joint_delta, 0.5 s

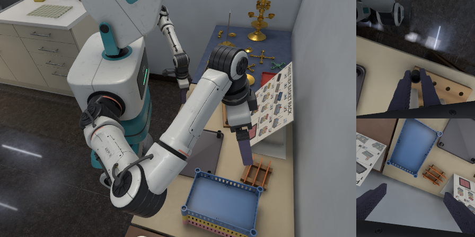R joints 116 57 -80 103 -79 107 -132, 455 -290 452, 26 1 -97, 0 100 1, 128. L joints 85 74 -120 137 62 -69 81, 270 286 76, 1 1 -100, -21 98 1, 19. Torso joints 388. Base. Camera 316 -692 969, -6 68 -73, 100 3 -5

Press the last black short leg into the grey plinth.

R501500500499501501500500 L470220570460536450740481
